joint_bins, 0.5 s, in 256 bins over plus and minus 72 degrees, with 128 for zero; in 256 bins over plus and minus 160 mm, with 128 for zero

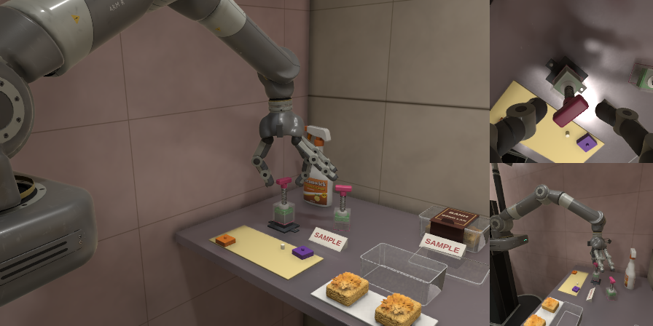R joints -8 57 -16 66 -6 68 40, 763 -27 137, 2 -5 -100, 41 -91 6, 54, tips 0 -40 176, 30 124 157, 0 38 178, -30 123 159. Torso joints 771. Camera -133 -489 454, 81 53 -26, 54 -84 -2

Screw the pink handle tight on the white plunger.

144 124 153 133 111 120 36 91 128 128 128 128 128 128 128 128 128 128 128 128 128
